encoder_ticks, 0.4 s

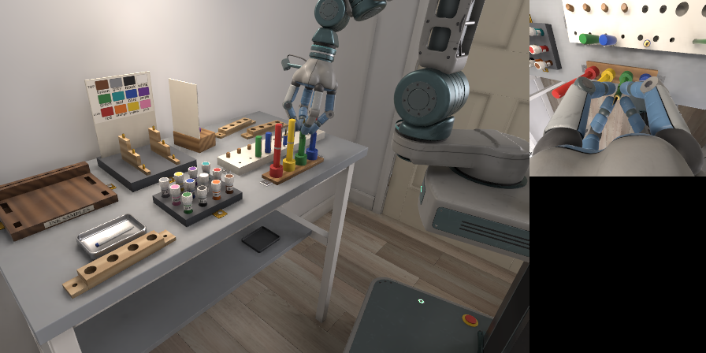R joints -25 43 -8 133 -26 53 149, 473 92 113, 6 25 -97, -82 -54 -20, 18, tips 0 -18 157, 19 0 157, 0 19 157, -19 0 158. Torso joints 499. Base. Camera 173 850 408, 41 -77 -48, -87 -49 4
1761,2538,1958,3559,1753,2655,3739,18,0,-18,157,19,0,157,0,19,157,-19,0,158,499,0,0,2048

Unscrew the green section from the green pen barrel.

1764,2535,1956,3561,1751,2654,3719,4,0,-10,157,11,0,157,0,12,157,-10,0,158,499,0,0,2048
